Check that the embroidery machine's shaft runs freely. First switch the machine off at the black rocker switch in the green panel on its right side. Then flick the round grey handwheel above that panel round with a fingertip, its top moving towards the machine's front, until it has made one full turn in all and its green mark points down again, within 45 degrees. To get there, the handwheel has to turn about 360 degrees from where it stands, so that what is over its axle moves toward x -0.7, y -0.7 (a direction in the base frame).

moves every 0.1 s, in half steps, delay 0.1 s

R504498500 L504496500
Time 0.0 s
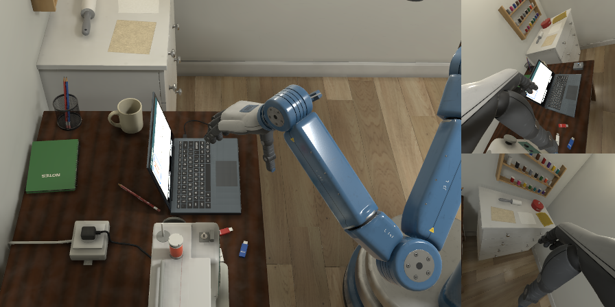C548 R545772688500600500428500569137t521485675i530648677m506649678r482650673l460647646e661773681 L524795515501600500572499431136t521515675i530352677m506351678r482350673l460353646e612792431

Lt510495502i500495498m500499500
Lt552463501i502479490m500487498r500495499l500499499
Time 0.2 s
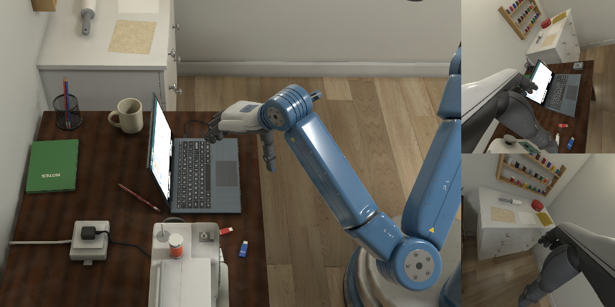C548 R545772688500600500428500569137t521485675i530648677m506649678r482650673l460647646e661773681 L524795515501600500572499431136t522515675i530351677m506351678r482350673l460353646e612792431

Lt581420481i505460476m500467494r498483494l496494496
Lt569386452i507453466m500452483r495459479l491486490
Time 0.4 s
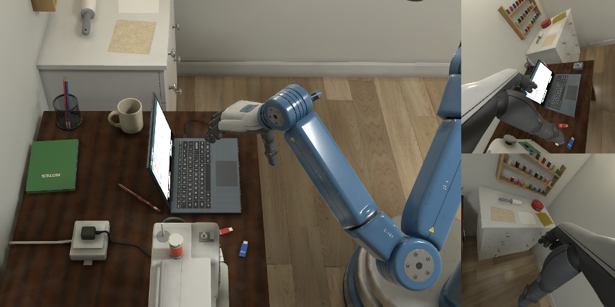C548 R545772688500600500428500569137t521485675i530648677m506649678r482650673l460647646e661773681 L524795515501600500572499431132t558494678i531341673m506342677r482347672l460354646e612792431

Lt512380434i506467473m501451471r494455471l485474478
Lt473415449m501474482r496474481l487477479
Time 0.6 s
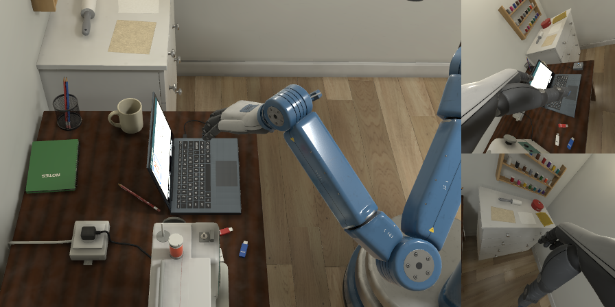C548 R545772688500600500428500569137t521485675i530648677m506649678r482650673l460647646e661773681 L524795515501600500572499431086t613416643i535310653m506307666r479318659l455346642e612792431

Lt472462479i501492492m500487488r498487488l492487486
Lt487492497i499497497m500497497r499494495
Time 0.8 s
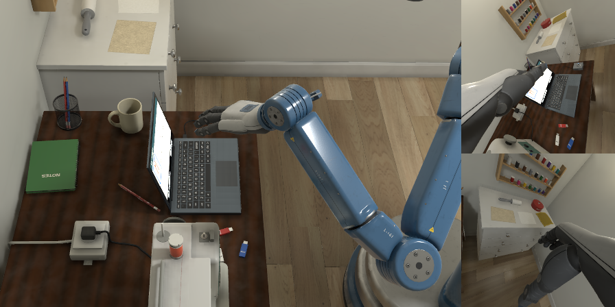C548 R545772688500600500428500569137t521485675i530648677m506649678r482650673l460647646e661773681 L524795515501600500572499431041t590359609i537304647m506289652r476302645l446331629e612792431

Lt498512510i490530522m499526517r500511510l499502501
Lt490531517i487580538m499603524r503570530l503531517
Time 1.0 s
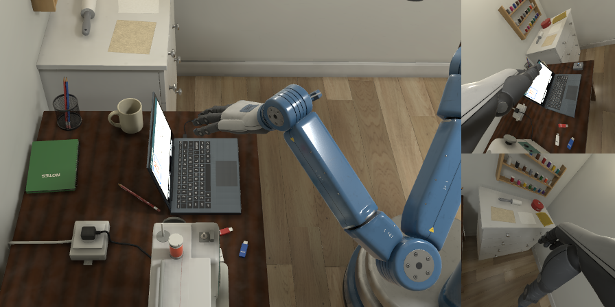C548 R545772688500600500428500569137t521485675i530648677m506649678r482650673l460647646e661773681 L524795515501600500572499431040t583357609i536303646m506288650r475297641l445332629e612792431

Lt476550515i490612527m502641476r508628501l515587509
Lt458560499i497585506m504609435r509621443l521605466
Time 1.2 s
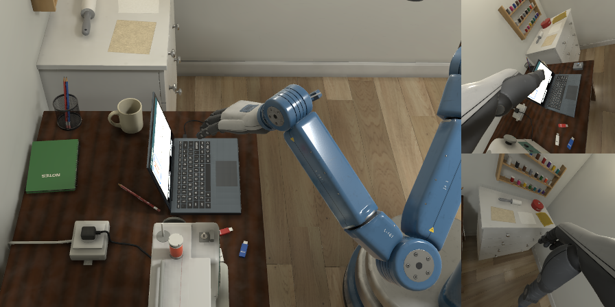C548 R545772688500600500428500569137t521485675i530648677m506649678r482650673l460647646e661773681 L524795515501600500572499431000t576377624i525364680m505362677r478347669l448353644e612792431

Lt462548490m504543438r506566425l516572440
L502498500t476529492l509521452
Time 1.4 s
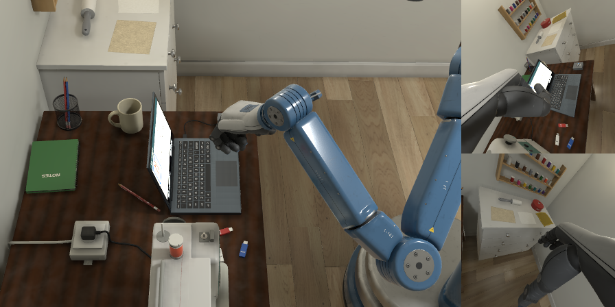C548 R545772688500600500428500569137t521485675i530648677m506649678r482650673l460647646e661773681 L524795515501600500572499431000t549416622i524421680m508436620r485439622l461439620e612792431

Li500502499m500501493l504502484
Lt495503496i500502499r500500496l501499493
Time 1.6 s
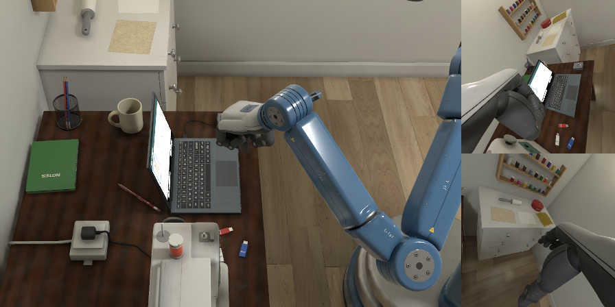C548 R545772688500600500428500569137t521485675i530648677m506649678r482650673l460647646e661773681 L524795515501600500572499431000t534434617i524426679m509438608r486443596l467445589e612792431

L496502498494500502500t496503497i500505498
L484510493482502501500i500504499m500500499
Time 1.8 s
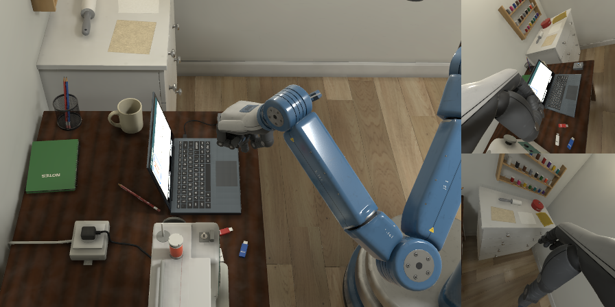C548 R545772688500600500428500569137t521485675i530648677m506649678r482650673l460647646e661773681 L524795515501600500572499431000t533435616i524427678m509438606r486443595l468446588e612792431

R504496500 L472520491472502501500i501504499
L464526489466502501500
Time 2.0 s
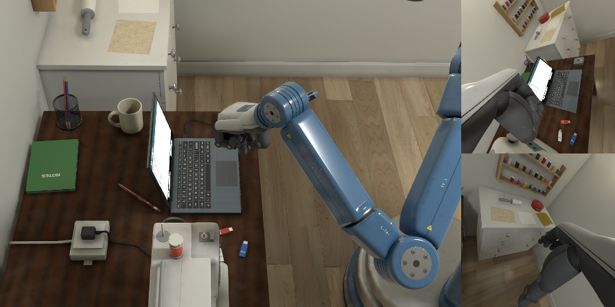C548 R546772688500600500428500569137t521485675i530648677m506649678r482650673l460647646e661773681 L521797514500600491572494430000t530437614i524430677m509438606r486443594l468445585e610789430

L463530486462502502500
R504498500 L463530484462504502500i500501500
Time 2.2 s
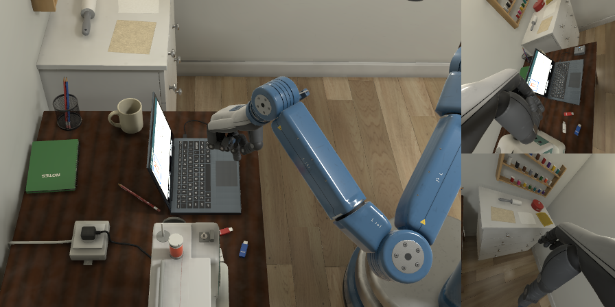C548 R545772688500600500428500569137t521485675i530648677m506649678r482650673l460647646e661773681 L517800512501598478571484431000t530437614i525432677m509438606r486443594l468445585e604783429

L463530484462504502500i500501500
L461528484462502504500i499500500
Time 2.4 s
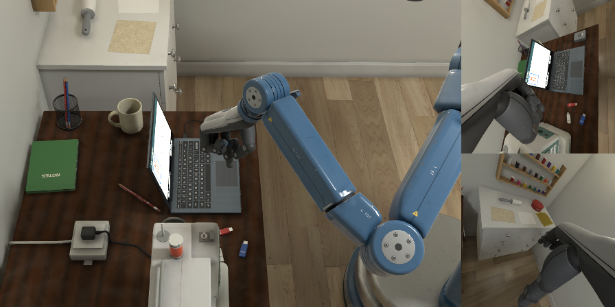C548 R545772688500600500428500569137t521485675i530648677m506649678r482650673l460647646e661773681 L513804509500594465570475433000t530437614i525432677m509438605r486443594l468445585e599775428

L461530486462502504500
L461532486462504502500
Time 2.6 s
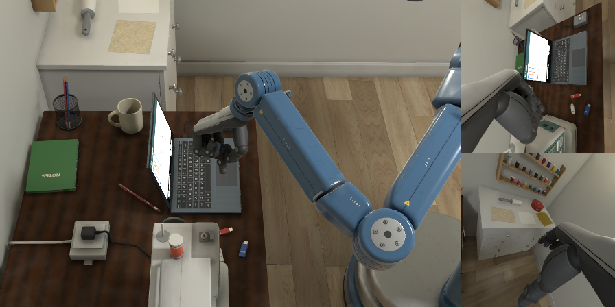C548 R546772688500600500428500569137t521485675i530648677m506649678r482650673l460647646e661773681 L508807507499588452570466437000t530437614i524433677m509438605r486443594l468445585e592767429

L463532486462504502500i500499500
L463532484464504505500
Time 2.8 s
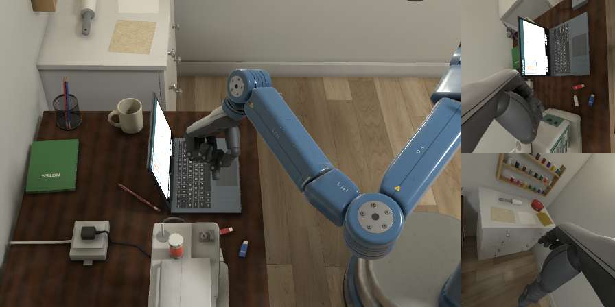C548 R546772688500600500428500569137t521485675i530648677m506649678r482650673l460647646e661773681 L503810505499580440569457442000t530437614i525433677m509438605r486443594l468445585e585757430

L465530485466504505500
L469526485470504503500
